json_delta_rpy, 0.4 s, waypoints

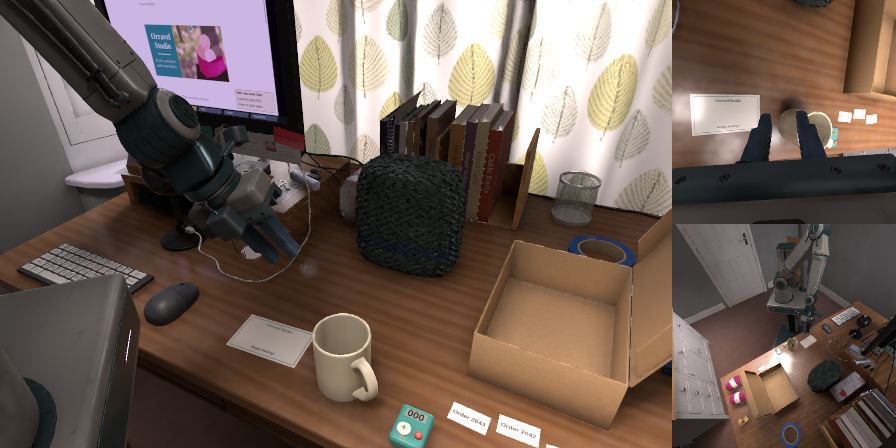R 364 243 181, 52 -2 -86, 73 -51 45, 26. Camera 308 -265 524, 22 83 -52, 96 -29 -4

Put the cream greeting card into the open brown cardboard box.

{"arm": {"position": {"x": -28.4, "y": 20.5, "z": -54.6}, "rotation": {"roll": -11.3, "pitch": -5.1, "yaw": -11.4}, "grip": 0.09}}
